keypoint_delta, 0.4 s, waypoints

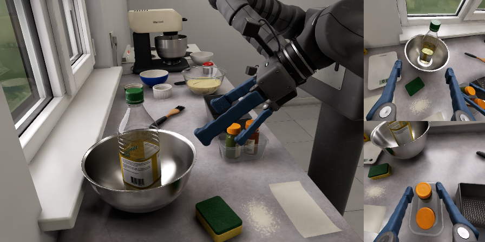R 136 388 717, -69 68 -25, -35 0 94, 66. L 50 233 487, -73 65 21, 28 0 96, 124. Camera 474, -2 43 90, 100 3 0

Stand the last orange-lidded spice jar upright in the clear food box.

R508472504501501499501501499 L500500500
